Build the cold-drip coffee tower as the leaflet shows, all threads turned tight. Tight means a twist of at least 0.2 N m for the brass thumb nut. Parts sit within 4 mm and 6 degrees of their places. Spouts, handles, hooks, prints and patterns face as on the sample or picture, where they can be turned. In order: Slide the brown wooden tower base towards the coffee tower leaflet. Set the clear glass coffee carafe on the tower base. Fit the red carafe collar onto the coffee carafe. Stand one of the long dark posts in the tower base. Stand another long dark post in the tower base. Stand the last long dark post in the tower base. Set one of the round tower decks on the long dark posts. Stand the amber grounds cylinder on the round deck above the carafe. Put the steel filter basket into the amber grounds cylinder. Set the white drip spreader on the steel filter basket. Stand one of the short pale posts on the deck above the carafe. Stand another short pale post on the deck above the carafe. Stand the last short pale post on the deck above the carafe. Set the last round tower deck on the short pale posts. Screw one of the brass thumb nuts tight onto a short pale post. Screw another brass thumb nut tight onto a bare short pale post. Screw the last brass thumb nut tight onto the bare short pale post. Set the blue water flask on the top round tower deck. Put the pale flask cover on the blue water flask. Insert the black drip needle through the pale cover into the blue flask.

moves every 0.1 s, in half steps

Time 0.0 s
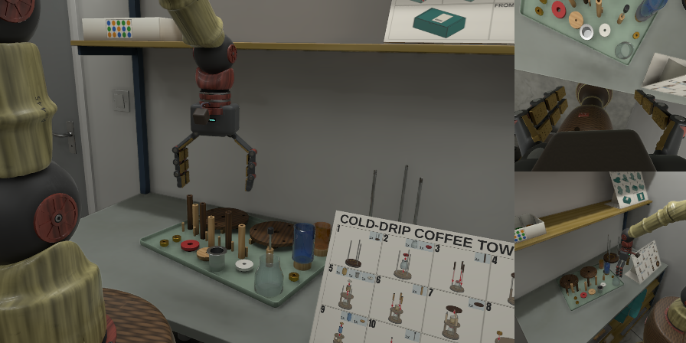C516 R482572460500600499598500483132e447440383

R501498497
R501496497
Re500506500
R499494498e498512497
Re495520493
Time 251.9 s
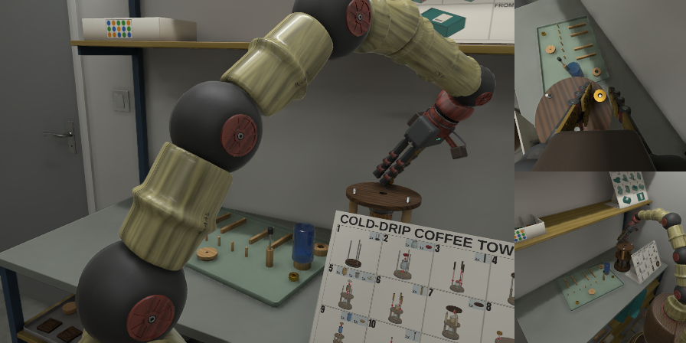C516 R586572494465581547580500559031e527488401

R496496498500536500500
R497496499500538500496
R497496499500538500500
R497496499500540500500
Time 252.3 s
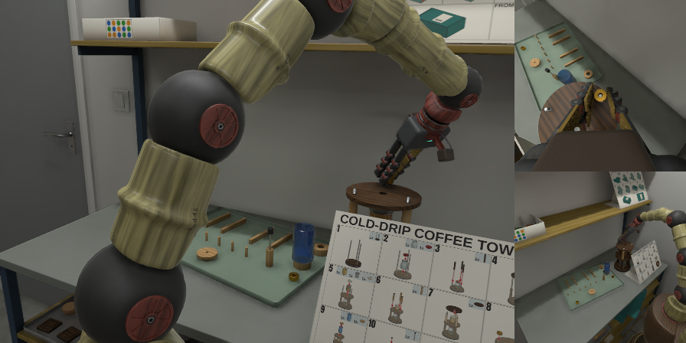C516 R586572494479581555593500536027e519481397

R497496499500540500500
R497496499500540500500
R497498499501538502500
R497498499501538502500
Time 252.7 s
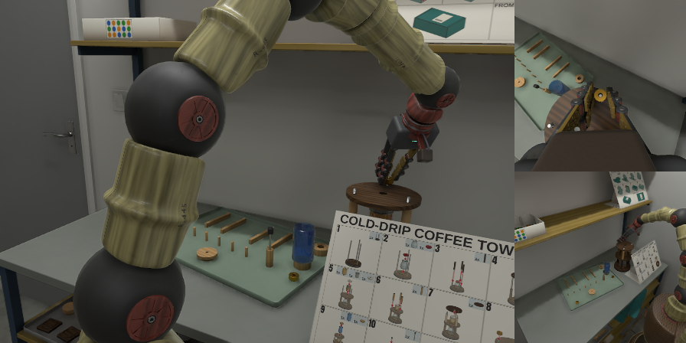C516 R585572494496581559600499508027e511476393

R497498499499538503500
R497498499498540501500
R497498499500540500500
R497498499501540502500
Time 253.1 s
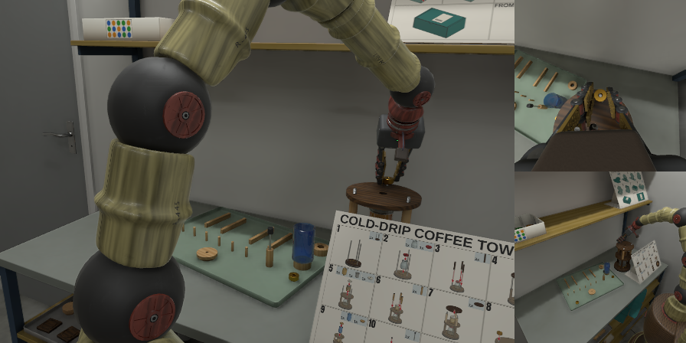C516 R585572494513581557598499479027e503472391

R497498499501538502500
R497500499501538502500
R497500499501538502500
R499500498501540502500
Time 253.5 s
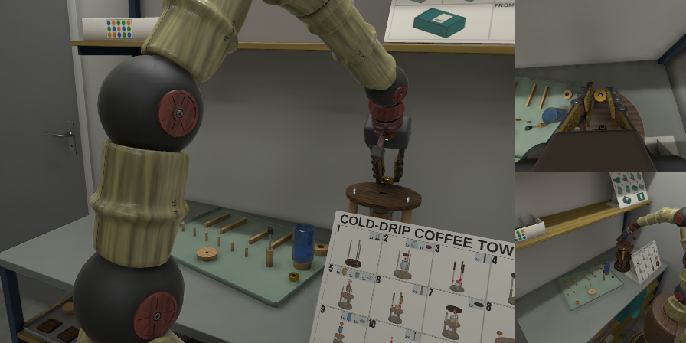C516 R585572494528581552588500452027e498470390

R499500498501540502500
R499500498501538502500
R499500498501538502500
R499500498501540502500
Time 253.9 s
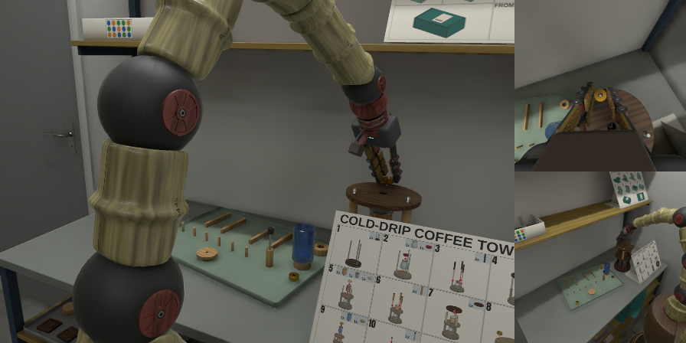C516 R585572494542581542571500429027e495469392

R499500498500540500500
R499500498501540502500
R499500498501540502500
R499498498501540502500
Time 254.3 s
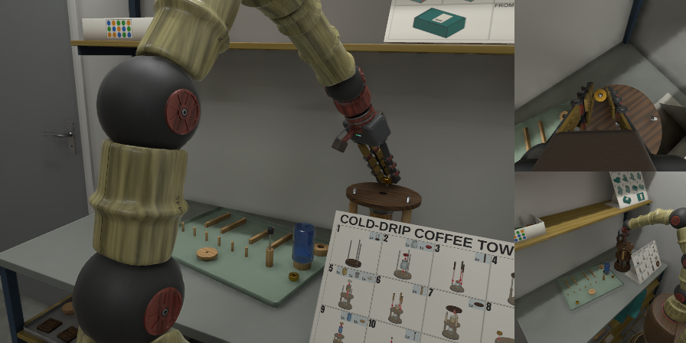C516 R585572494552581528548500412027e493471397

R498498497501538502500
R498498497501538502500
R498498497500540500500
R496498498500540500500
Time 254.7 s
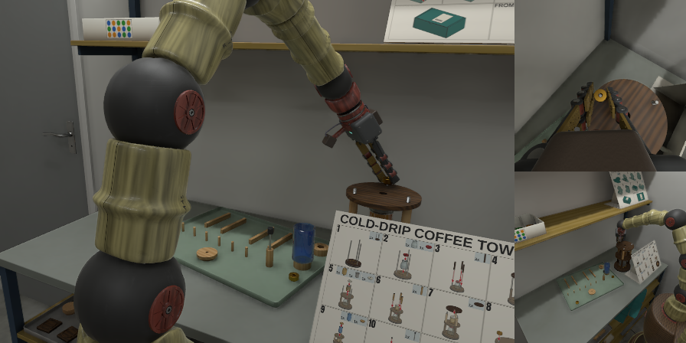C516 R585572495558581512521500402027e494474403

R496498498501536502500
R496498498501530502500
R496498498500522500500
R496498498500514500500
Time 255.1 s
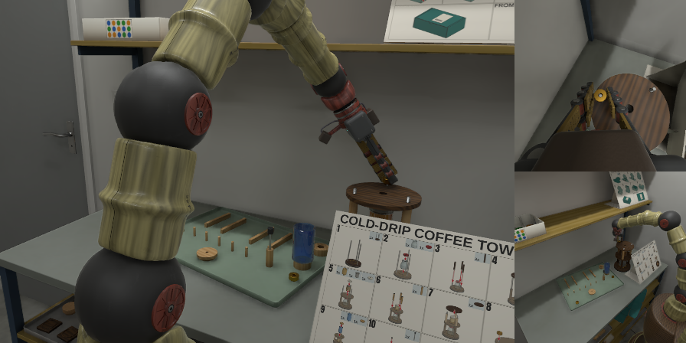C516 R585572495559581499499500400027e495477409

hold
hold
R498498497501500502512
R496498498500498500500
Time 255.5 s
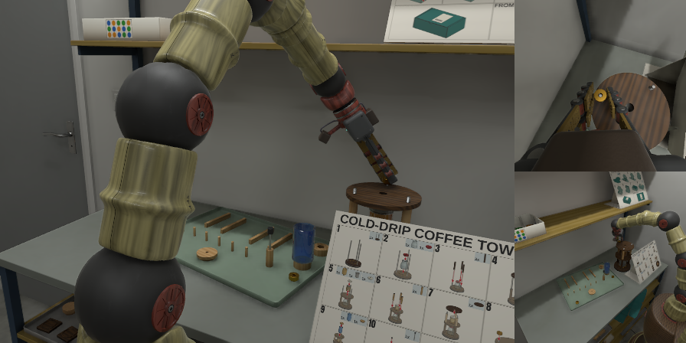C516 R585572495559581498497500400027e495477409

R496498498500490500500
R496496498500482500500
R498494494500468500500
R498494494500454500500
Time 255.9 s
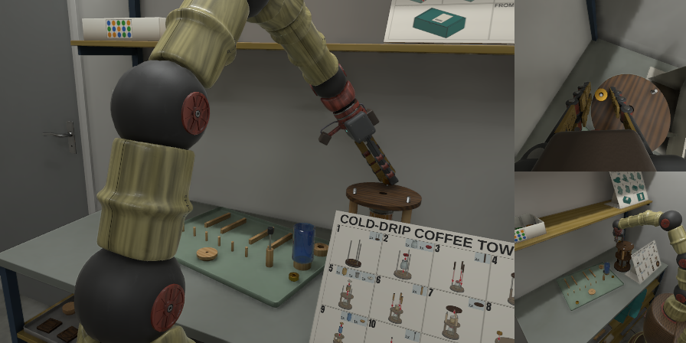C516 R584572495559581506510500400039e494475406

R498494494500440500500
R499496496498432501500
R498498497500436500500
R499498498500446500500
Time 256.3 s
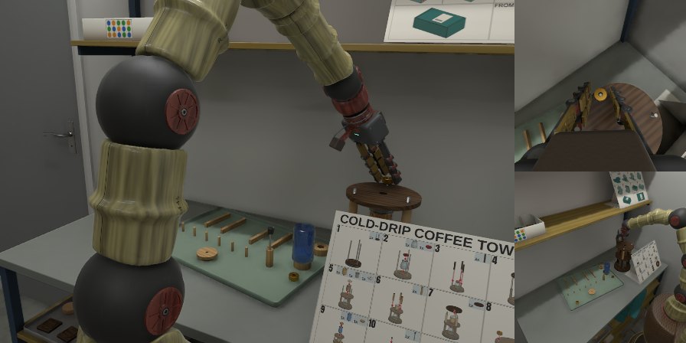C516 R584572494550581530552500414039e493471396

R499496498500452500500
R500494500500454500500
R499496498500456500500
R499494498500456500500
